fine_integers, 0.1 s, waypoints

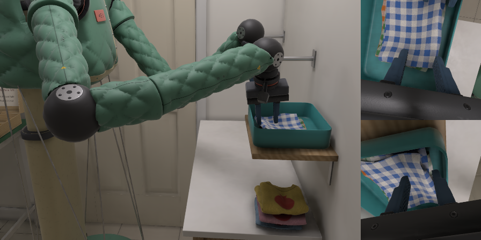R 733 -362 1122, 11 29 -95, -99 1 -12, 36. L 737 -245 1161, 22 -39 -89, -97 0 -24, 42. Base. Camera 585 -1347 1477, -10 93 -34, 99 10 -2
73348,-36209,112218,-20227,20002,1838,3609,73740,-24512,116091,20310,-21422,6812,4158,0,0,0

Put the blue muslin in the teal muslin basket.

73566,-36227,111329,-20254,20052,1927,3309,73784,-24508,116059,20305,-21419,6858,4158,-1,-4,-5
